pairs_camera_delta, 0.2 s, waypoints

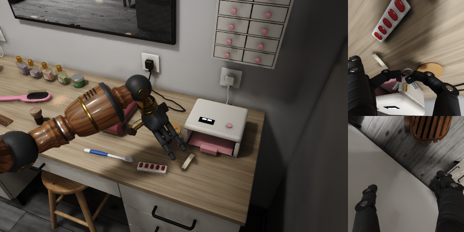R 44 643 337, 0 75 66, -41 -60 69, 126, tips 0 -75 145, 23 74 147, 0 74 147, -23 74 147. L -32 75 893, 30 66 69, -52 -49 70, 21, tips 0 23 129, 23 -96 135, 0 -16 130, -23 -91 139. Camera 1492, 0 -75 -66

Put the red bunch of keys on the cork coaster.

R: position x=+0 y=+0 z=+0 | L: position x=-16 y=-17 z=+28 rotation rx=-0.3 ry=+4.7 rz=+6.0 grip=-15 thumb thumb_x=+0 thumb_y=-3 thumb_z=-1 index index_x=+0 index_y=+0 index_z=+0 middle middle_x=+0 middle_y=+5 middle_z=-2 ring ring_x=+0 ring_y=-5 ring_z=-4
